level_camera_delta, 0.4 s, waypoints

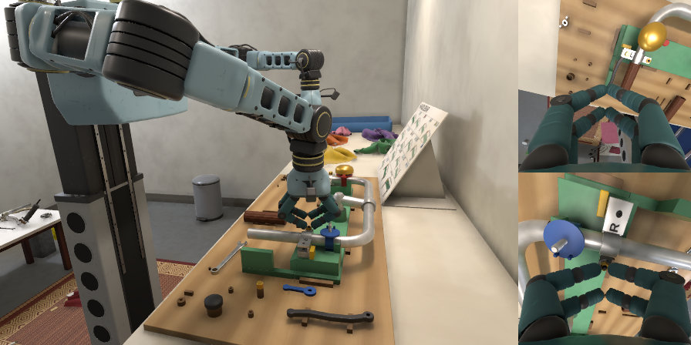R 86 291 616, 0 99 12, -100 0 8, 6, tips 19 -11 109, 19 11 110, -19 9 108, -19 -9 108. L 158 159 1042, 0 100 0, -5 0 -100, 0, tips 19 9 129, 19 -4 127, -19 -6 127, -19 8 127. Base. Camera 364, -2 26 96, 100 6 0

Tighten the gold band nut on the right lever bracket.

R483500492496381499502t500499500i500501500m500502501r500497501 L500500500500500500500t500482490i500524484m500524484r500475484 B500500500
